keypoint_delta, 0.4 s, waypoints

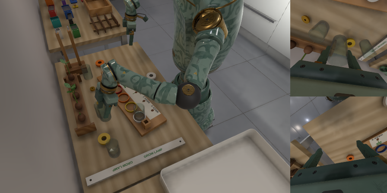R -102 681 1056, -13 99 -3, 20 -1 -98, 110. L -189 693 513, -29 94 -18, 52 0 -85, 51. Base. Camera 821, -1 76 65, 100 1 0

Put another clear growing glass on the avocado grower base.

R500500500 L551501616488500512509501500 B500500500
